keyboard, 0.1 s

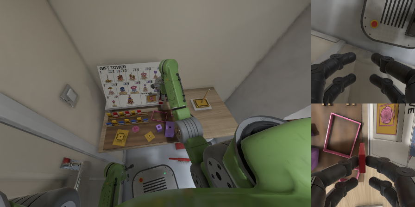R 58 556 465, -2 100 6, -12 -7 99, 4, tips 18 -11 147, 18 9 146, -18 16 147, -18 -16 147. L -225 910 40, 0 100 0, 43 0 -90, 21, tips 18 18 146, 18 -18 147, -18 -18 147, -18 18 147. Base. Head -14 53. Camera 1588, 0 80 60, 100 0 0

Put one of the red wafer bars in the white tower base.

R> d22 r4 w9 k1 x4
